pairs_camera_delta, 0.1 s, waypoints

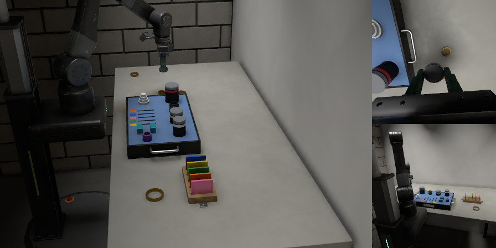R -105 -261 2017, 1 87 49, -13 -48 87, 41. Base. Camera 903, -1 -87 -49

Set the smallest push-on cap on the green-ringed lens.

position x=+22 y=+34 z=-98 rotation rx=-0.3 ry=+0.1 rz=+0.1 grip=-8 | base forward=+0 left=+0 turn_left=+0.0
